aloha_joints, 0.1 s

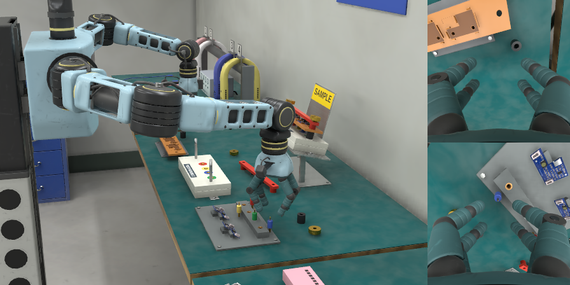R joints 89 63 -99 90 -91 79 66, 502 -356 867, 1 0 -100, -78 63 0, 37, tips 19 -26 131, 19 26 131, -19 26 131, -19 -26 131. L joints 114 73 -124 105 -86 78 105, 445 369 893, 0 -1 -100, 25 97 -1, 60, tips 19 38 131, 19 -38 131, -19 -38 131, -19 38 131. Torso joints 661. Base. Camera 80 -1548 1436, 22 92 -31, 97 -23 0
[1.996, 1.279, -2.167, 1.832, -1.493, 1.355, 1.827, 0.54, 0.019, 0.038, 0.131, 0.019, -0.038, 0.131, -0.019, -0.038, 0.131, -0.019, 0.038, 0.131, 1.552, 1.099, -1.731, 1.572, -1.583, 1.387, 1.158, 0.33, 0.019, -0.026, 0.131, 0.019, 0.026, 0.131, -0.019, 0.026, 0.131, -0.019, -0.026, 0.131, 0.661, 0.000, 0.000, 0.000]

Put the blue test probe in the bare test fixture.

[1.918, 1.300, -2.195, 1.741, -1.528, 1.267, 2.014, 0.54, 0.019, 0.038, 0.131, 0.019, -0.039, 0.131, -0.019, -0.039, 0.131, -0.019, 0.039, 0.131, 1.552, 1.098, -1.731, 1.571, -1.584, 1.387, 1.158, 0.33, 0.019, -0.027, 0.131, 0.019, 0.027, 0.131, -0.019, 0.027, 0.131, -0.019, -0.027, 0.131, 0.661, 0.000, 0.000, 0.000]
